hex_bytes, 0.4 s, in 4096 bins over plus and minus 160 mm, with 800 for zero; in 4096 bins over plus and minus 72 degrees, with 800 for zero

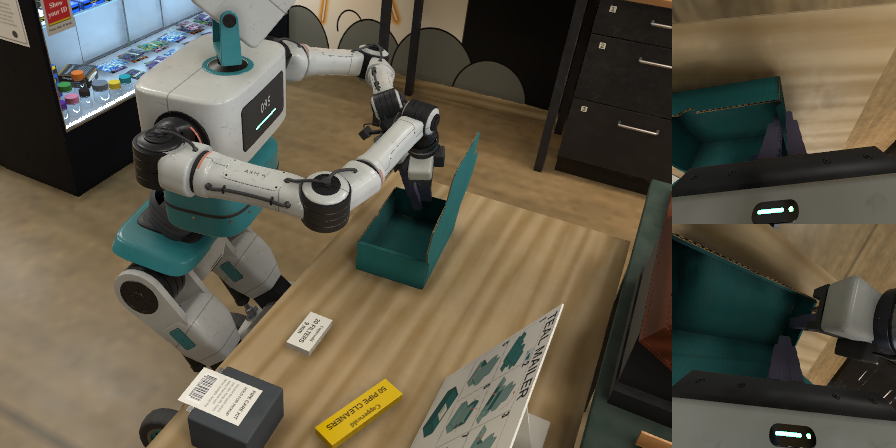R 235 828 1233, 19 93 33, 16 -36 92, 0. L 231 891 1289, 36 92 -16, 41 0 91, 8. Base. Camera 939, 2 60 80, 100 -4 0

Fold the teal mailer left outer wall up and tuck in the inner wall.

79990D9BF7BC8317E2FFF807800813800800800F5D800800800
